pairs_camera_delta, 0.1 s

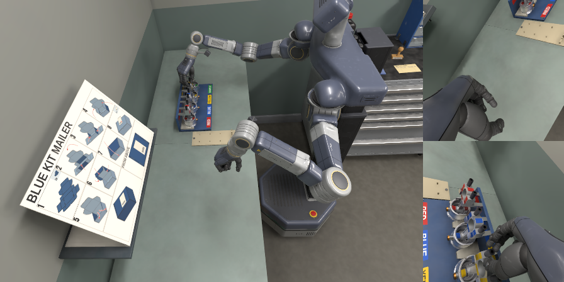R -124 -322 1478, 10 64 77, -68 60 -41, 17, tips 15 31 125, 24 63 126, 6 63 126, -10 40 66, -21 39 59. L 79 100 994, 32 69 65, 84 11 -53, 12, tips 15 -27 124, 15 -65 125, 7 -43 74, -10 -40 66, -22 -39 60. Base. Camera 1074, -9 -63 -77

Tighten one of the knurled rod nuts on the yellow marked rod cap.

R: grip=-10 thumb thumb_x=+0 thumb_y=+6 thumb_z=+0 index index_x=+0 index_y=-7 index_z=+0 middle middle_x=+0 middle_y=-6 middle_z=+0 ring ring_x=+0 ring_y=+0 ring_z=-1 little little_x=+0 little_y=+0 little_z=+0 | L: position x=+0 y=+0 z=+0 grip=-1 thumb thumb_x=+0 thumb_y=+0 thumb_z=+0 index index_x=-1 index_y=+0 index_z=+0 middle middle_x=+0 middle_y=+0 middle_z=+0 ring ring_x=+0 ring_y=+0 ring_z=+0 little little_x=+0 little_y=+0 little_z=+0 | base forward=+0 left=+0 turn_left=+0.0
